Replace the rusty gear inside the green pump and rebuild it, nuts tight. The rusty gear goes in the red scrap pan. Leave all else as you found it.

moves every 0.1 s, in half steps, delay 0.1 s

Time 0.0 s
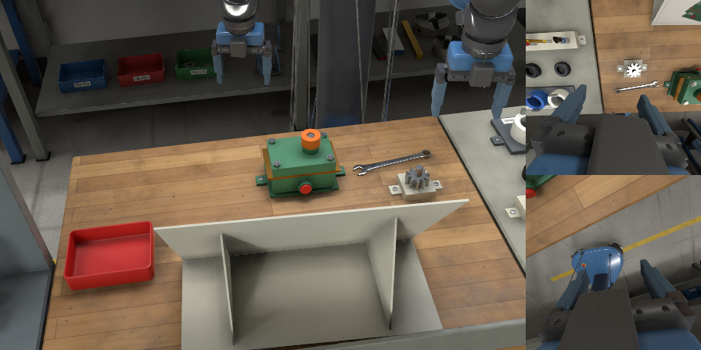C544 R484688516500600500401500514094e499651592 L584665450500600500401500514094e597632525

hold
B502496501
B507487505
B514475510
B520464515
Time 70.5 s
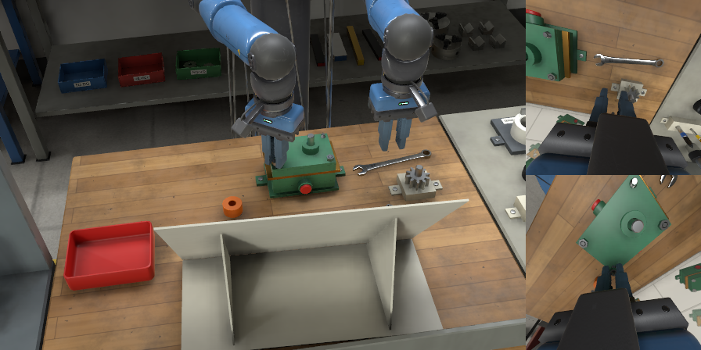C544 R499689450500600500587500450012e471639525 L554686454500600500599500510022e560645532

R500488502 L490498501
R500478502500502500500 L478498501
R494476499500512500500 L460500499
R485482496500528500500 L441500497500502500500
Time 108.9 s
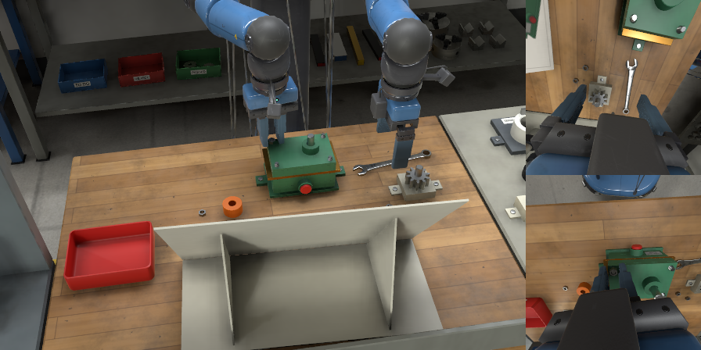C544 R498691468500600500597500523021e467646540 L554688454500600500491500600094e560645532

R500498500500550500500
R500498500500592500500
R500500500500610500500
R500500500500614500500
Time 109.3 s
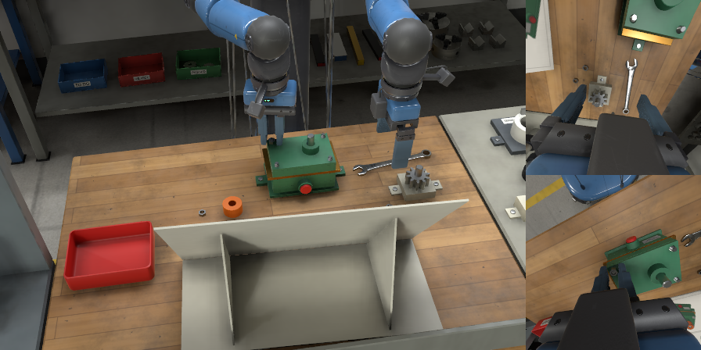C544 R498691468500600500597500476020e467646540 L554688454500600500491500600094e560645532

R500500500500614500500
R500498500500614500500
R500498500500614500500
R500500500500614500500
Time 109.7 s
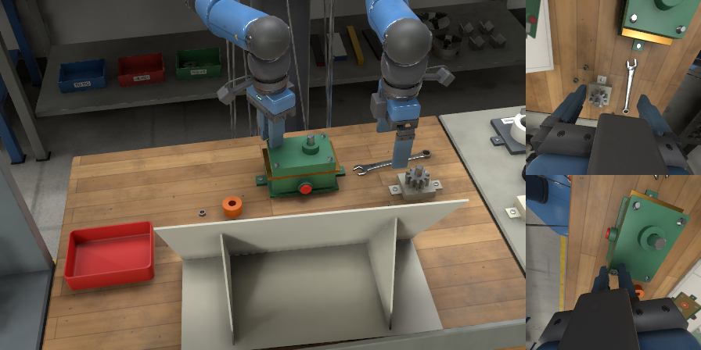C544 R498691468500600500544500410020e467646540 L554688454500600500491500600094e560645532

R500500500500614500500
R500500500500614500500
R500500500500614500500
R500500500500614500500
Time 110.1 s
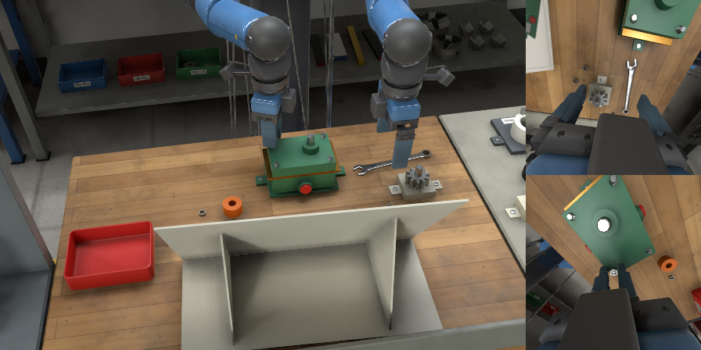C544 R498691467500600500459500409020e467646540 L554688454500600500491500600094e560645532

R500498500500614500500
R500498502500614500500
R500500502500614500500
R500500500500614500500
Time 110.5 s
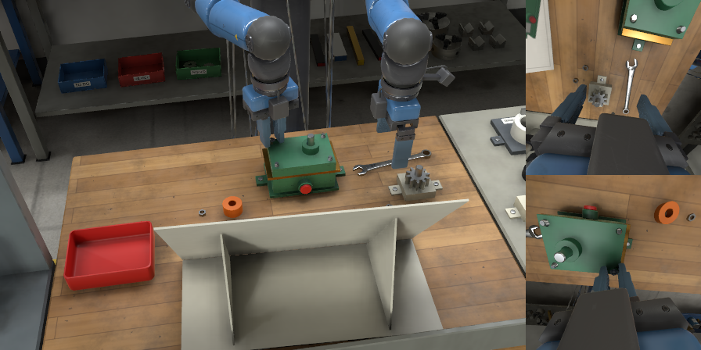C544 R498691468500600500404500472020e467646540 L554688454500600500491500600094e560645532

R500500500500614500500
R500498500500614500500
R500500500500614500500
R500500500500614500500
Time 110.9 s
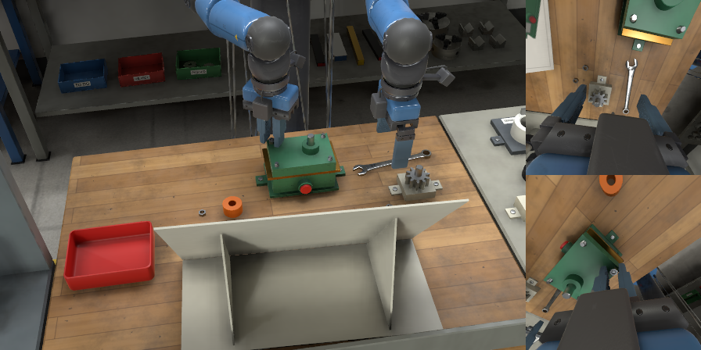C544 R498691467500600500424500564020e467646540 L554688454500600500491500600094e560645532

R500500500500614500500
R500498500498614500500
R500498502498614500500
R500500502500606500480
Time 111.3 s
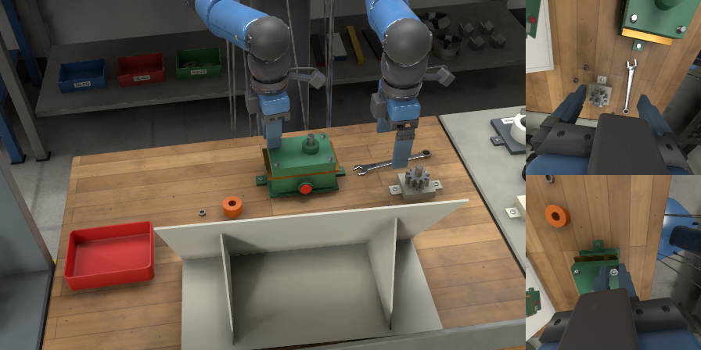C544 R498691467500600500489500599020e467646540 L554688454500600500491500600094e560645532

R500500500500566500500
R500500500500522500500
hold
R500500502500500500500
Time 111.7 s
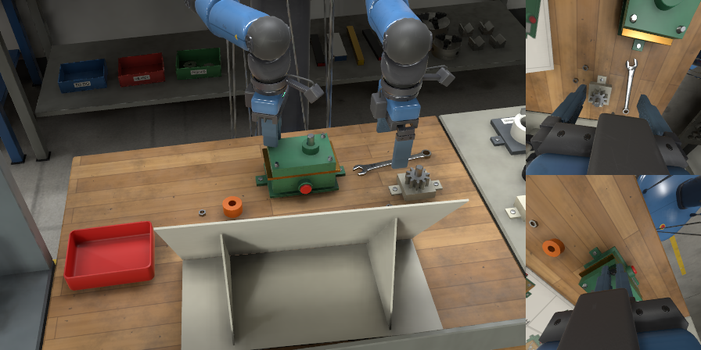C544 R498691467500600500529500596013e467646540 L554688454500600500491500600094e560645532

hold
hold
hold
R500500502500452500500
R500500502500404500500
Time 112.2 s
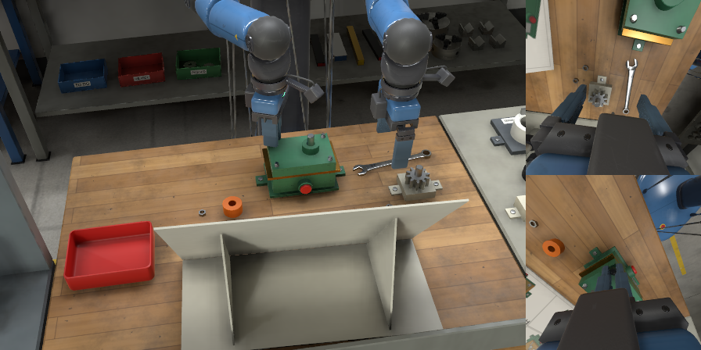C544 R498691467500600500515500599012e467646540 L554688454500600500491500600094e560645532

R498498500500386500500
R498498500500386500500
R500498500500386500500
R500498500500386500500 L500500500
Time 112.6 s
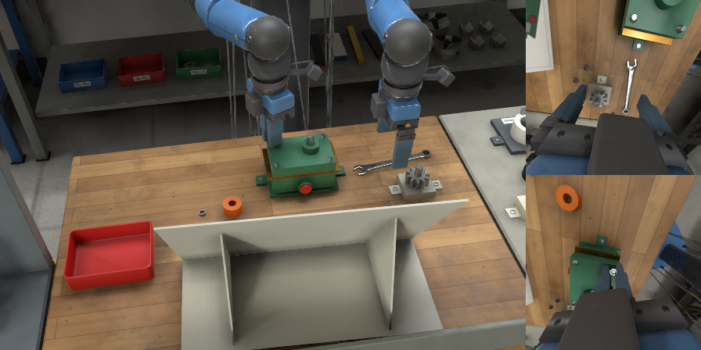C544 R498691468500600500434500575012e467646540 L554688454500600500491500600094e560645532

R500498500500386500500
R500498500500386500500
R500498500500386500500
R500498500500386500500
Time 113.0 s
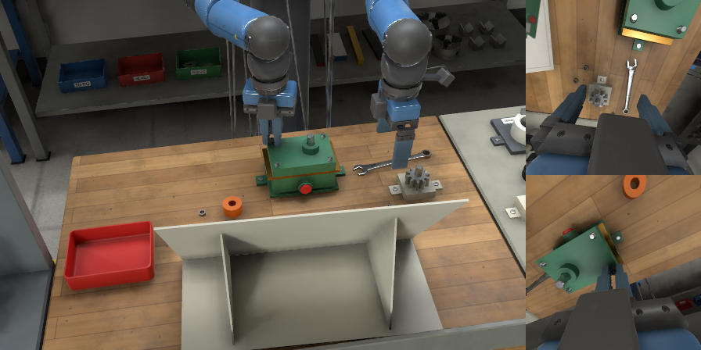C544 R497691468500600500400500498012e467646540 L554688454500600500491500600094e560645532

R500498500500386500500
R500498500500386500500
R500498500500386500500
R502498500500386500500
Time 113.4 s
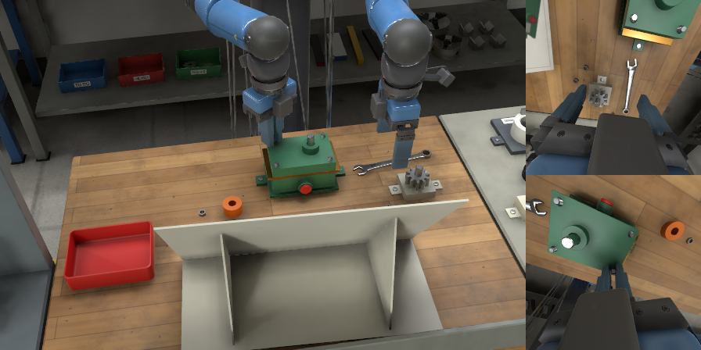C544 R497691468500600500429500430012e467646540 L554688454500600500491500600094e560645532

R502498500500386500500
R502498500500386500500
R502498500500386500500
R502498500500386500500
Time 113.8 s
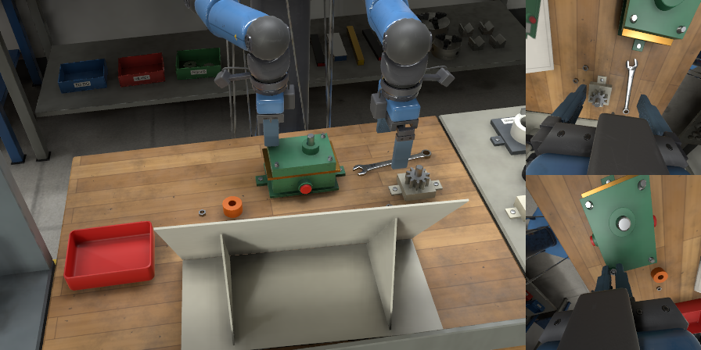C544 R497691467500600500519500402012e467646540 L554688454500600500491500600094e560645532

R502498502500386500500
R502498502500386498500
R502498502500384498500
R502498502500386500500
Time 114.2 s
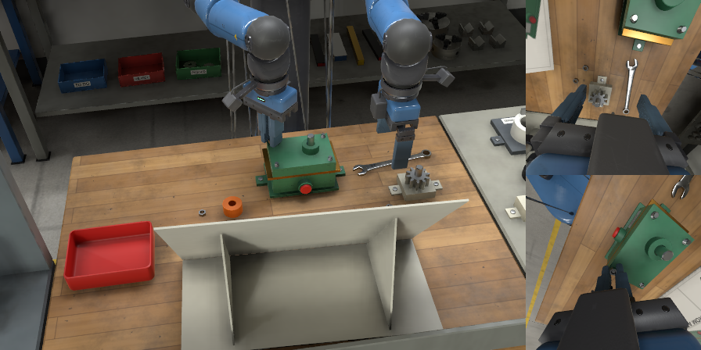C544 R497691467500600500588500452012e467646540 L554688454500600500491500600094e560645532

R500498502500386500500
R500498502500394500510
R500498502500434500508
hold
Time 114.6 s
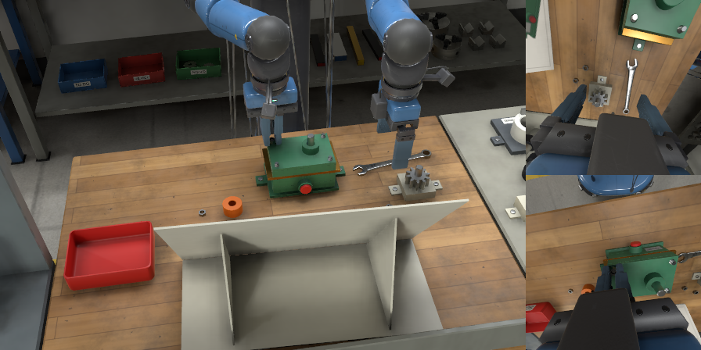C544 R498691467500600500598500521014e467646540 L554688454500600500491500600094e560645532

hold
R500500502500508500500
R500500500500548500500
R500500500500592500500
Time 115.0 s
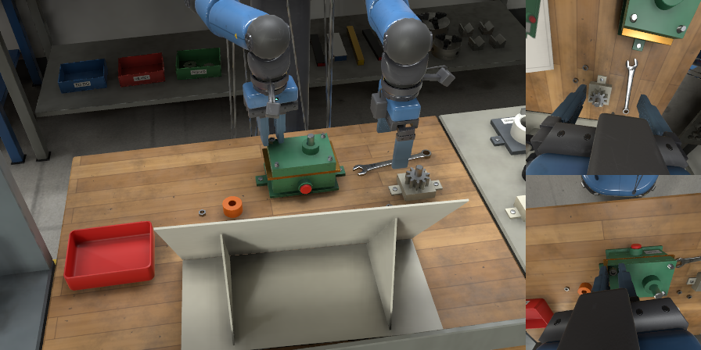C544 R498691468500600500600500507020e467646540 L554688454500600500491500600094e560645532

R500500500500610500500
R500500500500614500500
R500500500500614500500
R500500500500614500500
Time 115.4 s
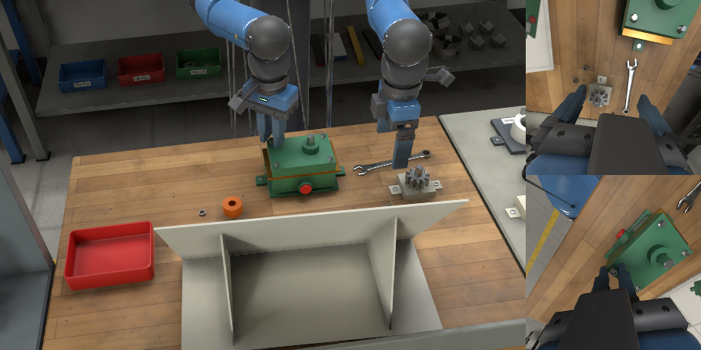C544 R498691467500600500570500429020e467646540 L554688454500600500491500600094e560645532

R500498500500614500500
R500498500500614500500
R500500500500614500500
R500500500500614500500
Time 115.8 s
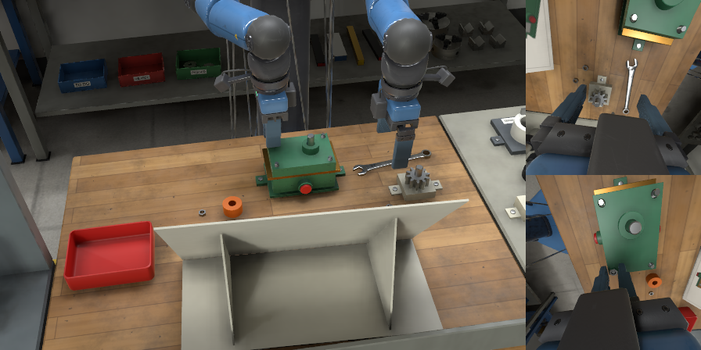C544 R498691467500600500491500400020e467646540 L554688454500600500491500600094e560645532

R500500500500614500500
R500498502500614500500
R500498502500614500500
R500500500500614500500
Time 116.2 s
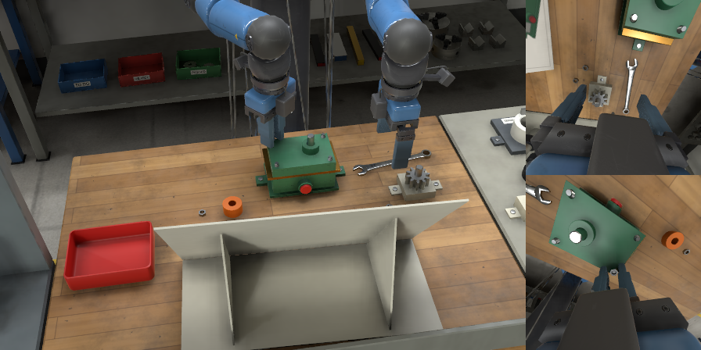C544 R498691468500600500418500443020e467646540 L554688454500600500491500600094e560645532

R498500500500614500500
R498500500500614500500
R500500500500614500500
R500500500500614500500
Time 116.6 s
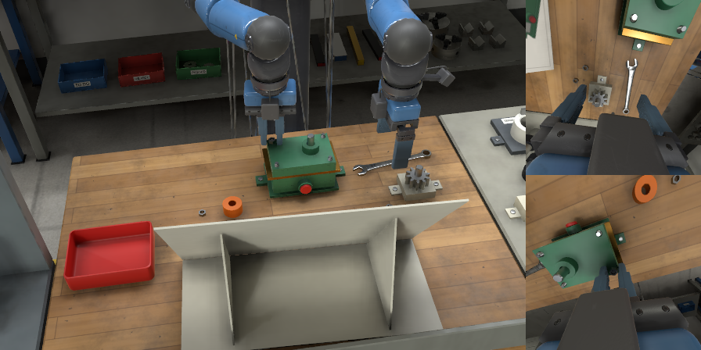C544 R497691468500600500401500515020e467646540 L554688454500600500491500600094e560645532

R500498502500614500500
R500498502500614500500
R500500500500614500500
R500500500500614500500
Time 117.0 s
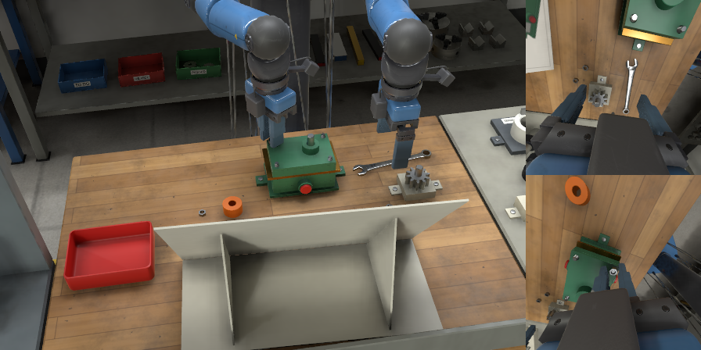C544 R497691468500600501458499591020e467646540 L554688454500600500491500600094e560645532

R500498500498614500500
R500498500498606500480
R500500500500566500500
hold
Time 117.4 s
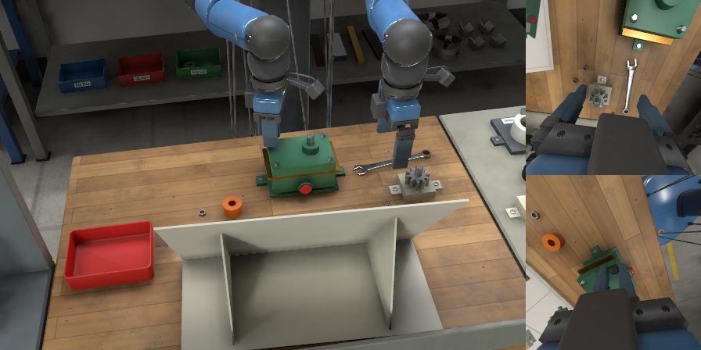C544 R497691467500600500528500596020e467646540 L554688454500600500491500600094e560645532

hold
R500500502500500500500
hold
hold
hold
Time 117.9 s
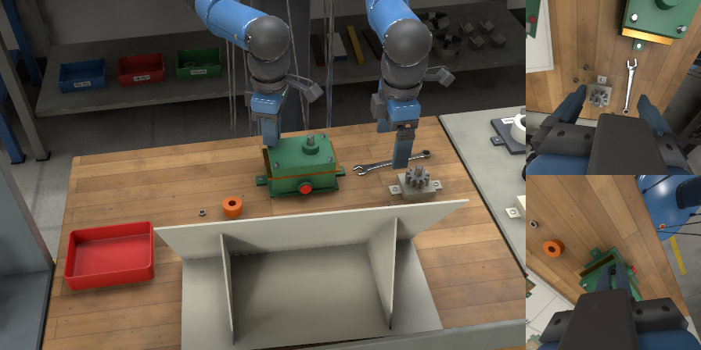C544 R497691467500600500529500596012e467646540 L554688454500600500491500600094e560645532

hold
R500500500500452500500
R500500500500402500500
R500500500500386500500
R500500500500388500500
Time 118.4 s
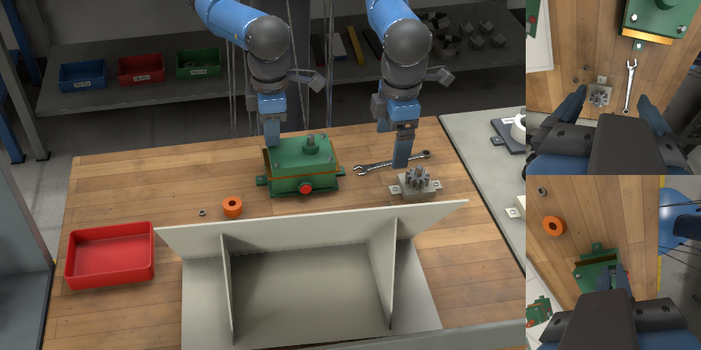C544 R497691467500600500482500598012e467646540 L554688454500600500491500600094e560645532

R500500502500386500500
R500500502500386500500
R500500502502386500500
R500500502502386500500
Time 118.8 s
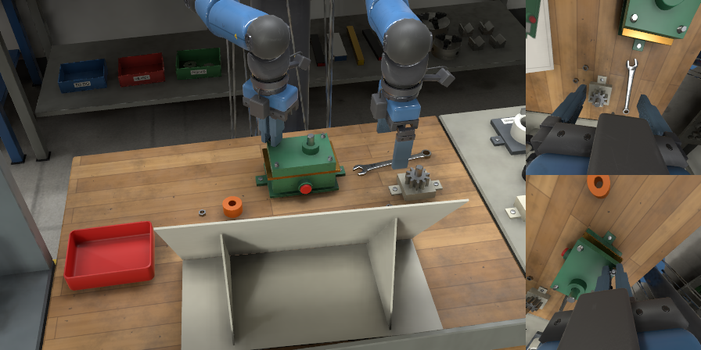C544 R497691467500600500409500541012e467646540 L554688454500600500491500600094e560645532

R500500500500386500500
R500500500500386500500
R500500500500386500500
R500498500500386500500
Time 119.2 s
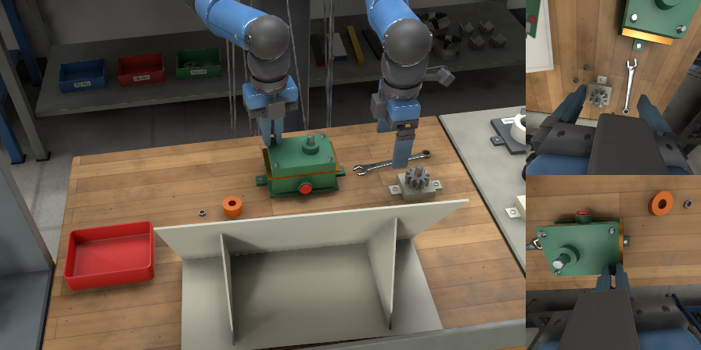C544 R497691467500600500410500456012e467646540 L554688454500600500491500600094e560645532

R500498500500386500500
R500498500500386500500
R500498500500386500500
R500498500500386500500
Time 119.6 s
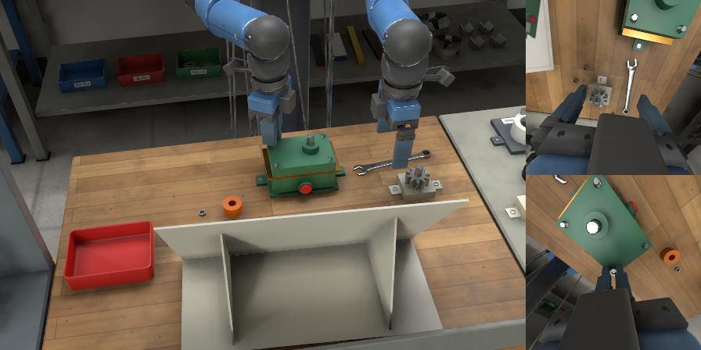C544 R497691467500600500476500403012e467646540 L554688454500600500491500600094e560645532

R500498500500386500500
R500498500500386500500
R500498500498386500500
R500498500498386500500
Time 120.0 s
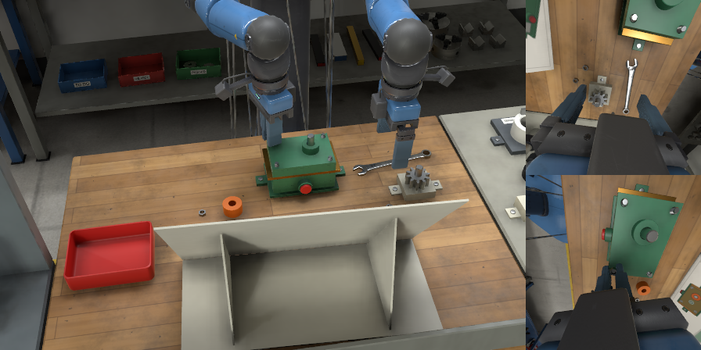C544 R497691467500600500550500413012e467646540 L554688454500600500491500600094e560645532

R500498500500386500500
R500498500500386500500
R500498500500386500500
R500498500500394500510
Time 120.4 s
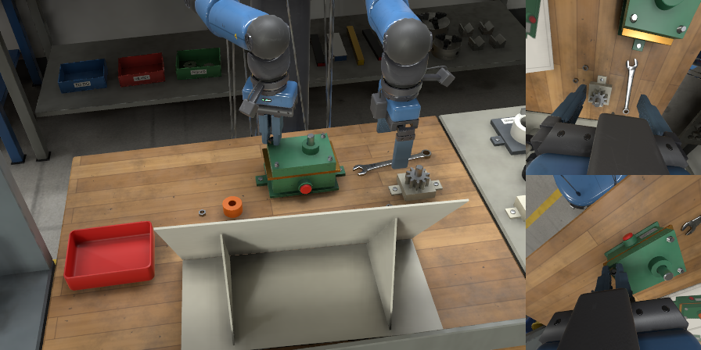C544 R497691467500600500598500482012e467646540 L554688454500600500491500600094e560645532

R500498500500434500508
hold
R500500500500496500500
hold
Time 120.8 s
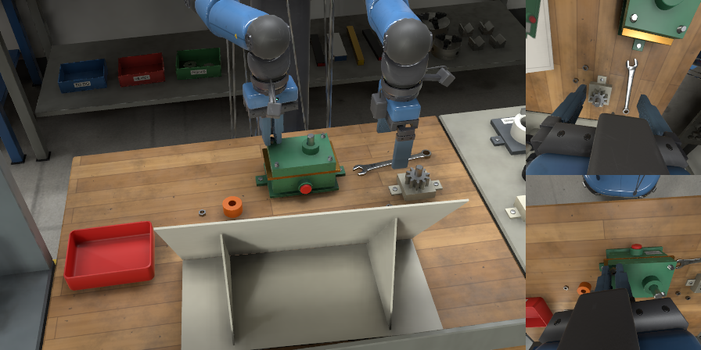C544 R497690467500600500597500523020e467646540 L554688454500600500491500600094e560645532

R500500502
R500498502500510500500
R500500502500550500500
R500500500500590500500
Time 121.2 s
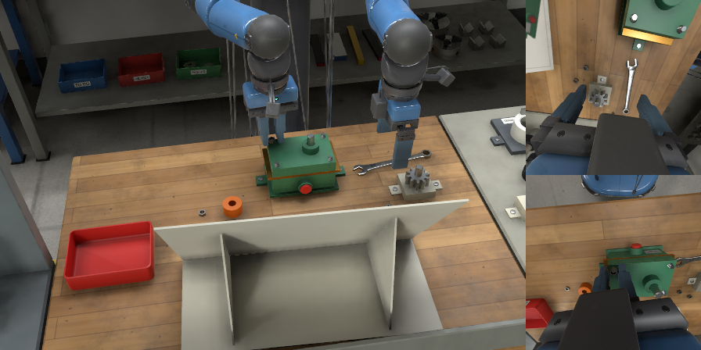C544 R498690468500600500600500506020e467646540 L554688454500600500491500600094e560645532

R500500500500610500500
R500498500500614500500
R500500500500614500500
R500500500500614500500
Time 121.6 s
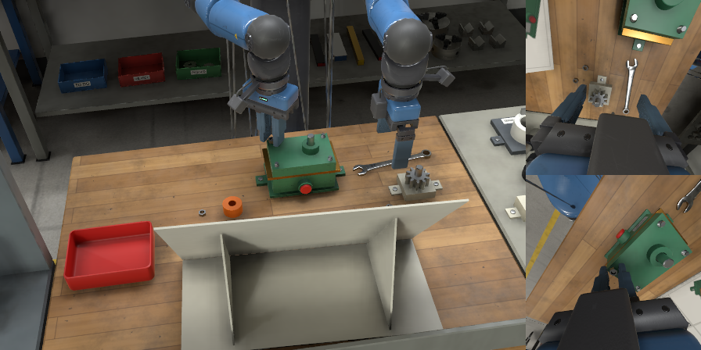C544 R498691467500600500570500429020e467646540 L554688454500600500491500600094e560645532

R500500500500614500500
R500498500500614500500
R500498502500614500500
R500500502500614500500
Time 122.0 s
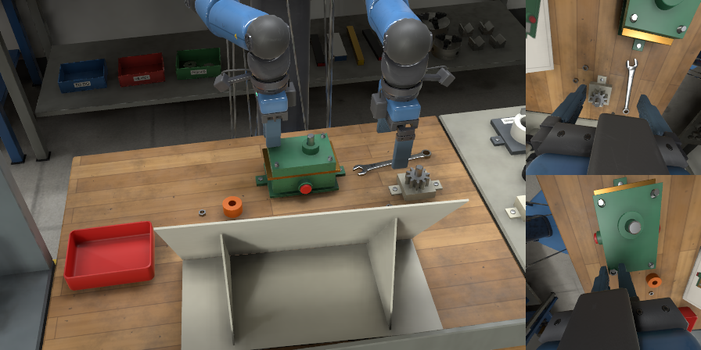C544 R498690467500600500502500400020e467646540 L554688454500600500491500600094e560645532

R500500500500614500500
R500500500500614500500
R500500500500614500500
R500500500500614500500
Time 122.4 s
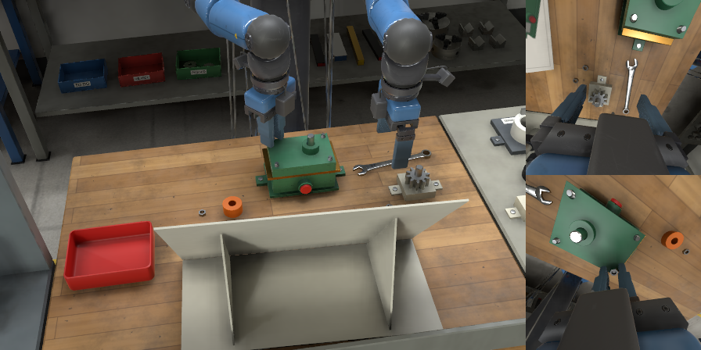C544 R498691467500600500425500434020e467646540 L554688454500600500491500600094e560645532

R500498500500614500500
R500498500500614500500
R500500500500614500500
R500500502500614500500
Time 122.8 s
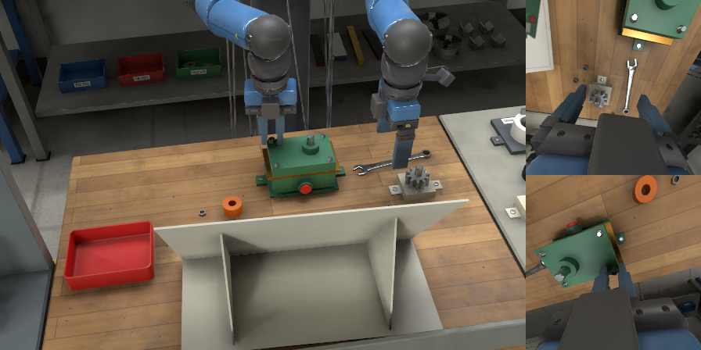C544 R498690467500600500401500516020e467646540 L554688454500600500491500600094e560645532

R500498502500614500500
R498500500500614500500
R500500500500614500500
R500500500500614500500
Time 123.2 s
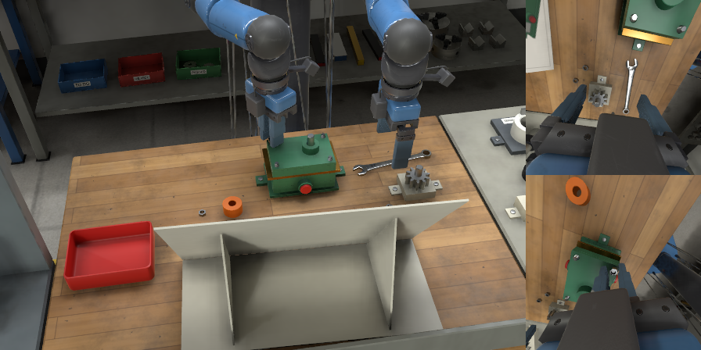C544 R498691468500600500458500591020e467646540 L554688454500600500491500600094e560645532

R500498500500614500500
R500498500500606500480
R500500500498566500500
hold
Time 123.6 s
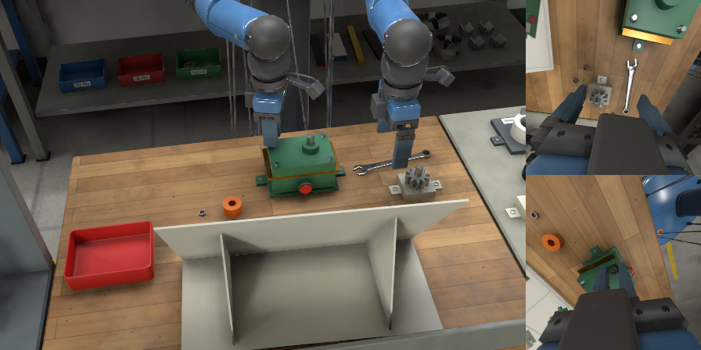C544 R498690467500600500525500597020e467646540 L554688454500600500491500600094e560645532

hold
hold
hold
hold
hold
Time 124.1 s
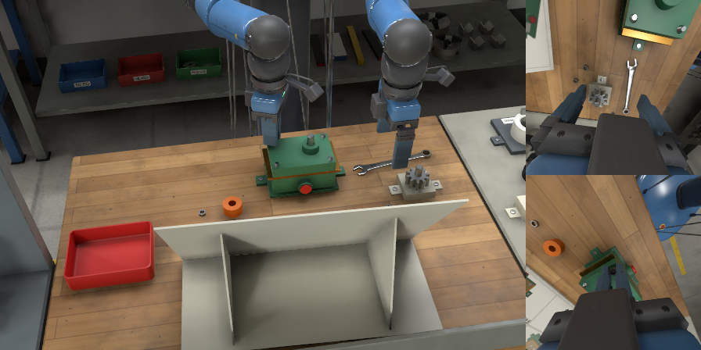C544 R498691467500600500529500596012e467646540 L554688454500600500491500600094e560645532

R500498502500452500500
R500498502500404500500
R500498500502388500500
R500498500502386500500
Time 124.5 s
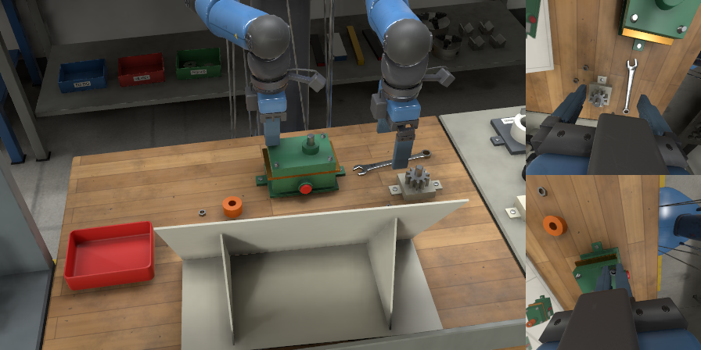C544 R498691467500600500483500599012e467646540 L554688454500600500491500600094e560645532

R500498500500386500500
R500498500500386500500
R500498500500386500500
R500498500500386500500
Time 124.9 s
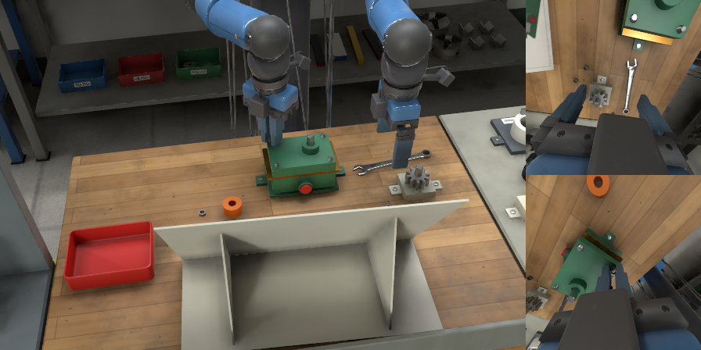C544 R497690468500600500409500540012e467646540 L554688454500600500491500600094e560645532

R500498500500386500500
R500498500500386500500
R500498500500386500500
R500498500500386500500
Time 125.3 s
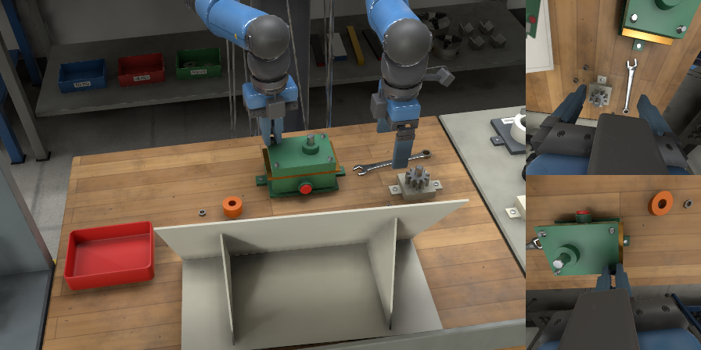C544 R497690468500600500410500456012e467646540 L554688454500600500491500600094e560645532

R500498500500386500500
R500498500500386500500
R500498500500386500500
R500498500500386500500
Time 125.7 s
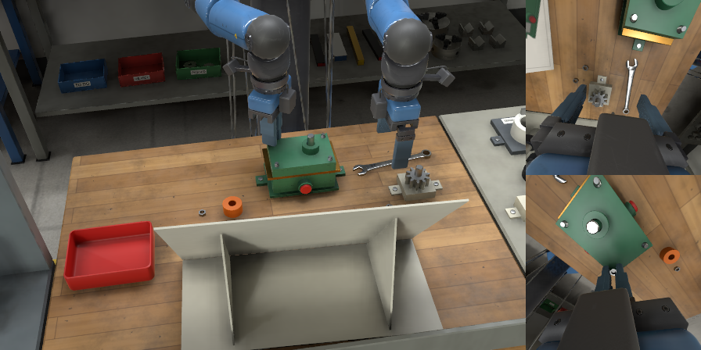C544 R497690467500600500476500403012e467646540 L554688454500600500491500600094e560645532

R500498500500386500500
R500498500500386500500
R500498500500386500500
R500498502500386500500
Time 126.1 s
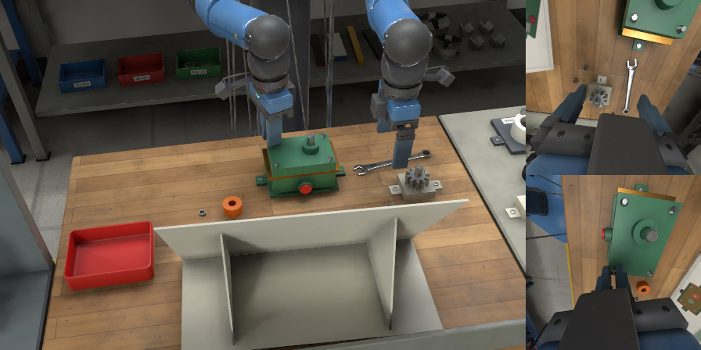C544 R497690467500600500550500413012e467646540 L554688454500600500491500600094e560645532

R500498502500386500500
R500498502500386500500
R500498502500386500500
R500498502500392500510
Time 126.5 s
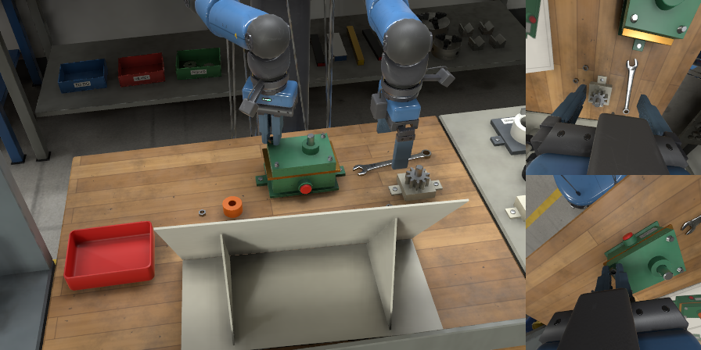C544 R497690467500600500600500493012e467646540 L554688454500600500491500600094e560645532

R500498502502434500508
R500498502502478500500
hold
R500500500500508500500
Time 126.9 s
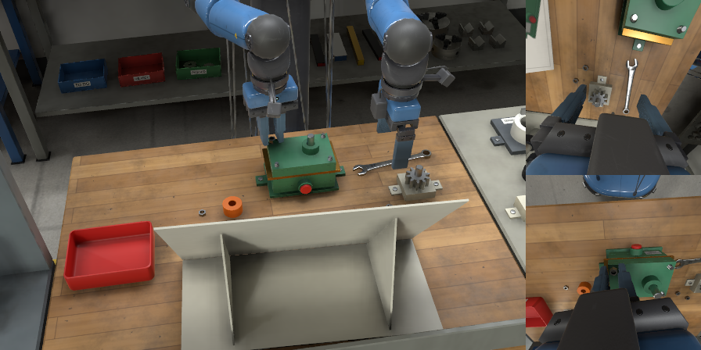C544 R498690468500600500597500523020e467646540 L554688454500600500491500600094e560645532

R500500500500548500500
R500500500500592500500
R500498500500612500500
R500500500500614500500
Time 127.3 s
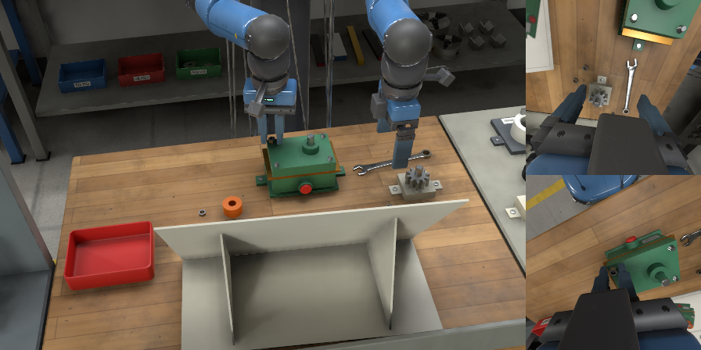C544 R498690468500600500594500465020e467646540 L554688454500600500491500600094e560645532

R500500500498614500500
R500500500500614500500
R500498502500614500500
R500498500500614500500
